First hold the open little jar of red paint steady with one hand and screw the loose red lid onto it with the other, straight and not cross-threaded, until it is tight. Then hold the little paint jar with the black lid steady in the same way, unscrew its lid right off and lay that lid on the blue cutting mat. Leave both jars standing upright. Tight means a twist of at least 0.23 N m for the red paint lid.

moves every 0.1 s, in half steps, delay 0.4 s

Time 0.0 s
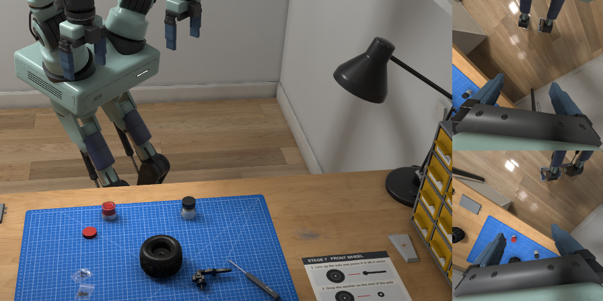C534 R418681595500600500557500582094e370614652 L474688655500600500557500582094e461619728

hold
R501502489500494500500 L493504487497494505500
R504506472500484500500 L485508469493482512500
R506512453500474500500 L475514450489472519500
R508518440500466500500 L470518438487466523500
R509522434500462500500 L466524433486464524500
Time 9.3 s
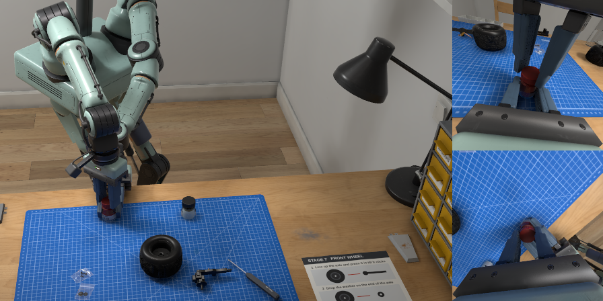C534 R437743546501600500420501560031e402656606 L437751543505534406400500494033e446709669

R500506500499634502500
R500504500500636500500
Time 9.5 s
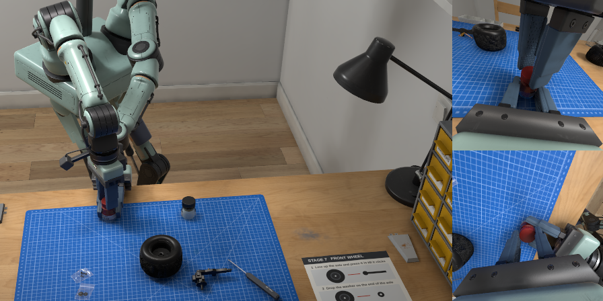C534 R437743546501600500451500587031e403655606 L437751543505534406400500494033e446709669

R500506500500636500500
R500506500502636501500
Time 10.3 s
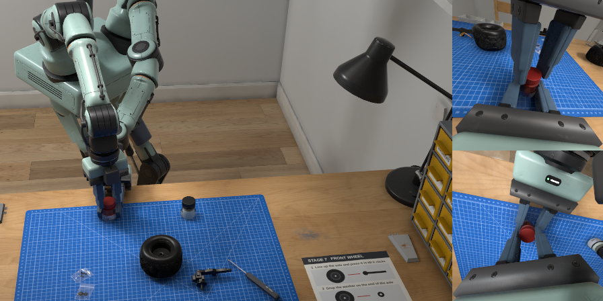C534 R437743546501600500590499544031e410655609 L437751543505535406400500494033e446708669

R500504500500636500500
R500504500500636500500
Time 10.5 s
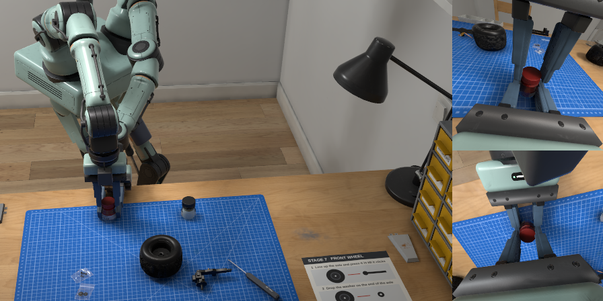C534 R437743546500600500600500504031e412655610 L437751543505535406400500494033e446708669

R500504500500636500500
R500504500500636500500
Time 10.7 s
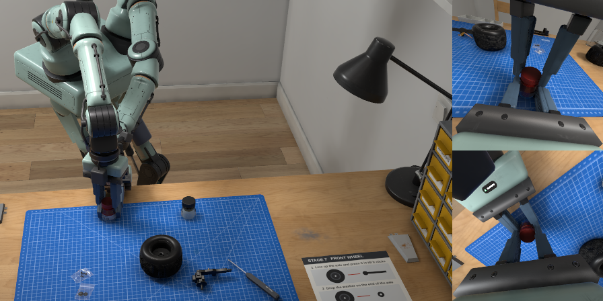C534 R437743546500600500594500465031e414655611 L437751543505534406400500494033e446709669

R500504500500636500500
R500504500502636501500
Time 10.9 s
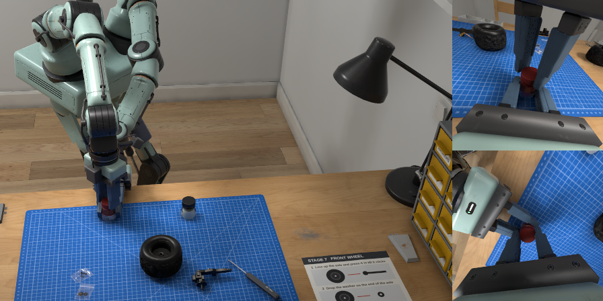C534 R437743546500600500572500430031e416656612 L437751543505534406400500494033e446708669

R500504500502636501500
R500504500499632502500
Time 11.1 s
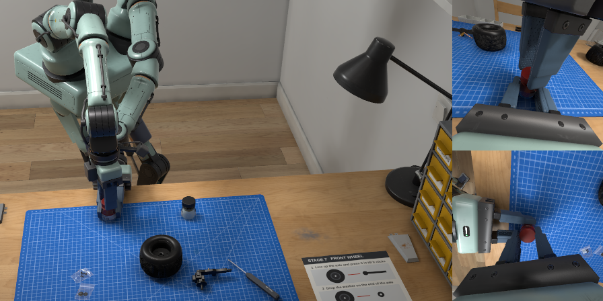C534 R437743546500600500538500408031e418656612 L437751543505534406400500494033e446709669

R500504500499618502500
R500504500499598502500
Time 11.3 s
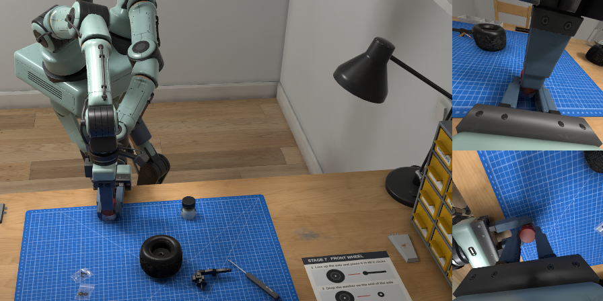C534 R437743546501600500498500400031e420657613 L437751543505534406400500494033e446709669

R500504500500576500500 L500500500500500500500
R501504498500558500500
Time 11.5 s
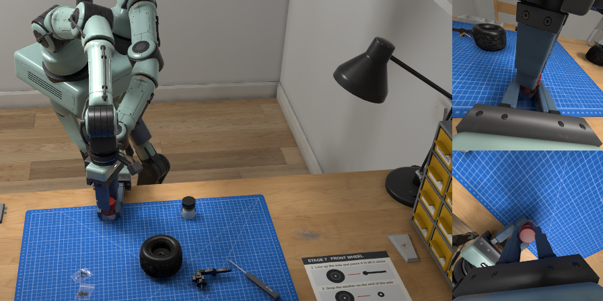C534 R437744546501600500459501409031e421658614 L437751543505534406400500494033e446708669

R500504500500542500500
R500504500500532500500
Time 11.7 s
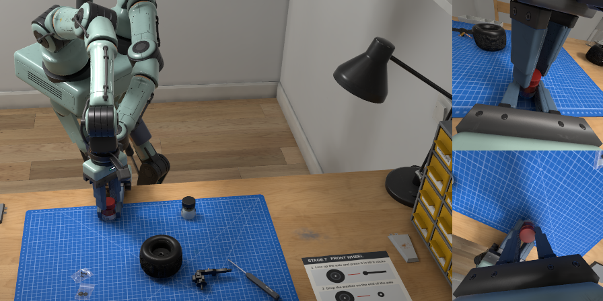C534 R437744546500600500428500430031e423659614 L437751543505534406400500494033e446709669

hold
hold
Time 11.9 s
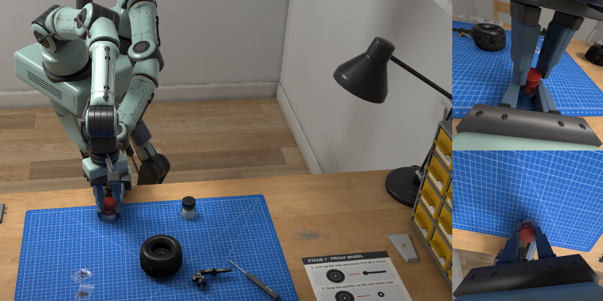C534 R437744546500600500414500450031e424659615 L437751543504534406400500495033e446709669

hold
R503504499500508500520 L502500501500494500533
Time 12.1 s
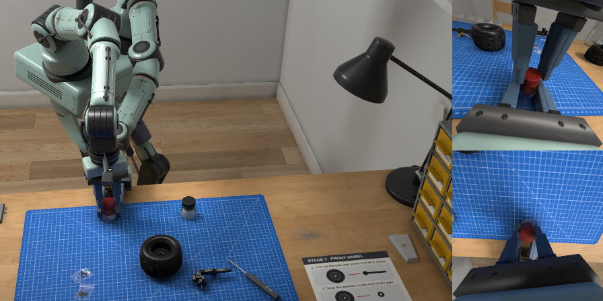C534 R437744546500600500408500462031e425660615 L437751543504534406400500496033e446709669

hold
hold
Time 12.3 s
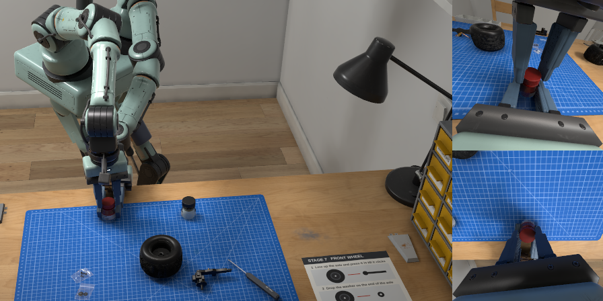C534 R437744546500600500406500466031e425660615 L437751543503534406400500497033e447709669

hold
R502496501 L501500503
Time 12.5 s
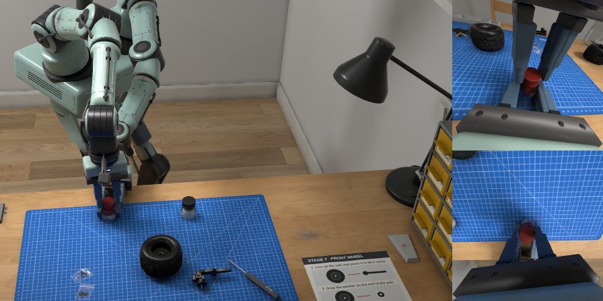C534 R437744546500600500406500466031e425660615 L437751543502534406400500497033e447709669

R506478501497496501500e508490511 L499498522
R516456500494492499500 L500494546
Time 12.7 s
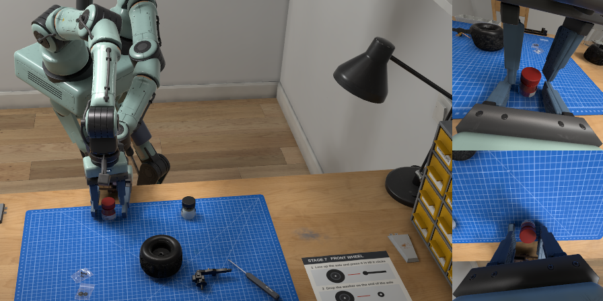C534 R437744545500600500405500468051e425660615 L437751543503534406400499496066e447708669

R542440503492486498500 L512488573500496500500e612474533
R570436507491482495500 L527484592500494500500
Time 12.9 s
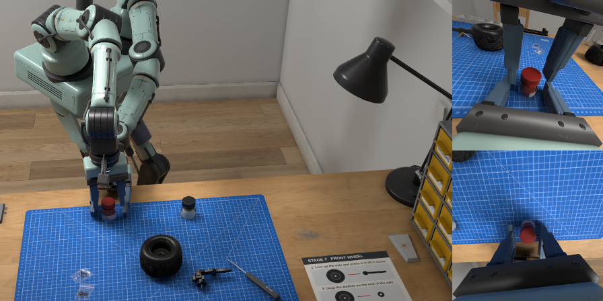C534 R437744545500600500405500469051e425660615 L437751543504534406400500495066e447708669

R595448509490478494500 L552486595500492500500
R611462511489478496500 L578490587500492500500
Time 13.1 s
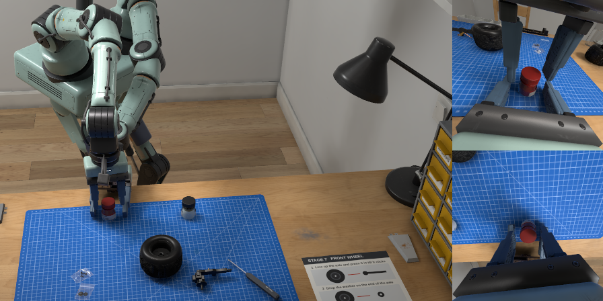C534 R437743545500600500405500469051e426660615 L437751544505534406400500495066e449708669

R619482513490480497500 L599494569500492500500
R621492512491482495500 L610496554500492500500
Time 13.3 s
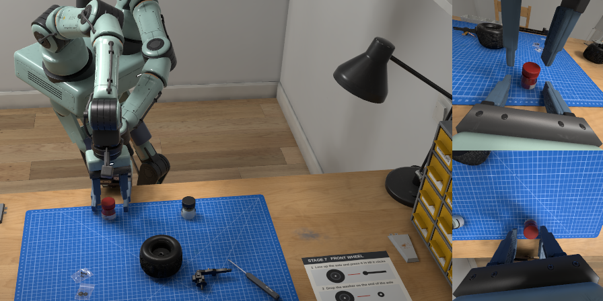C534 R440738546501600497406500466051e426657617 L437750550505534406400500494066e458706672

R619506511492480493500 L615500541500492500500
R618514510490480492500 L613500531500492500500
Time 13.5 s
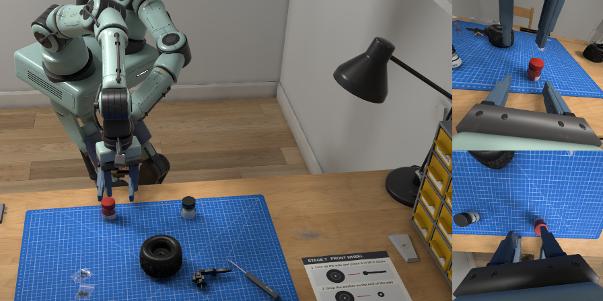C534 R447733546503600495409500460051e428655620 L441749559508534406400500492066e469704676

R603524509490478492500 L600504517500494500500
R583530507489478491500 L586504502500494500500
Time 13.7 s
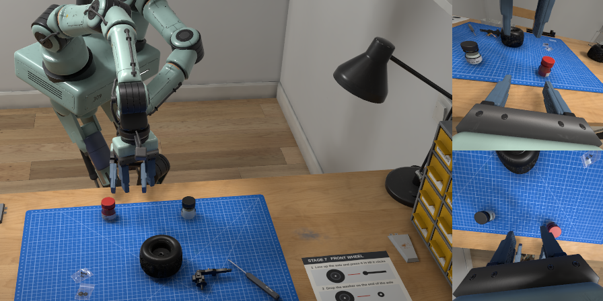C534 R458730547504600491411500454051e431657622 L449748565510534406401500489066e478703682

R551526503490482492500 L556506494500494500500
R524514502 L529502493
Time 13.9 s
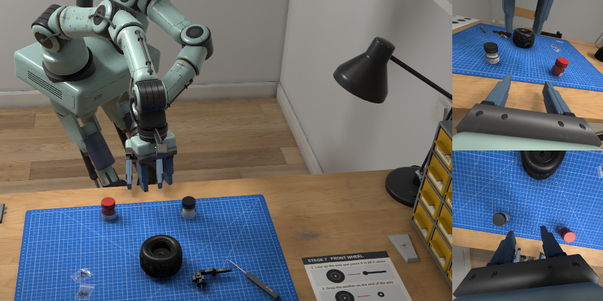C534 R468730548506599489414500449051e434661622 L459748569512534407401500487066e484702687

R508504502498496499500
R502500501
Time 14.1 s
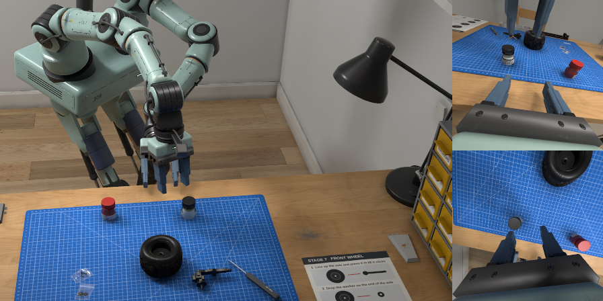C534 R478732549509599487418500443051e436666622 L468748572514534407401500485066e488702690

hold
hold
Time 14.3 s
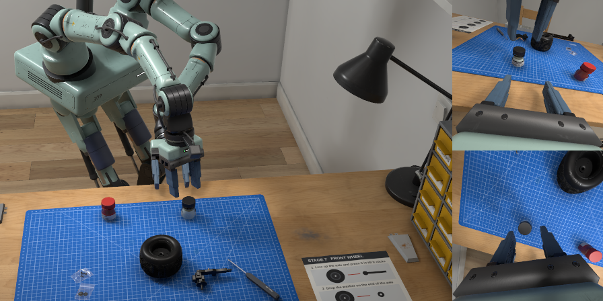C534 R484735550512598485421500438051e437668622 L474749571516534407401500483066e489702692

R499522497
R502542497
